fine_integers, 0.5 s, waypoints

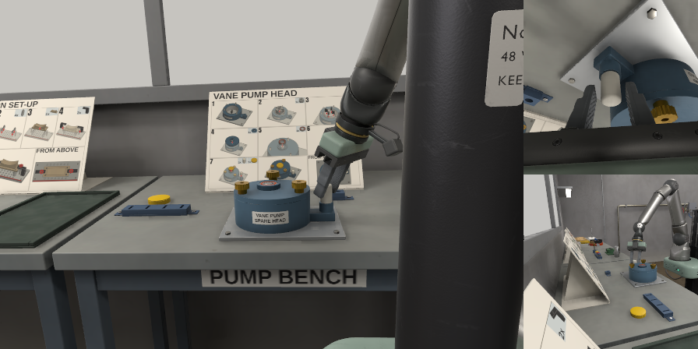R 494 161 73, 28 33 -90, -77 64 0, 34. Camera -237 225 272, 97 9 -22, 8 -100 -4
49427,16136,7262,-11625,24674,2569,3430

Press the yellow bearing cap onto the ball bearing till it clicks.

49336,16109,7978,-11643,24714,2553,3429
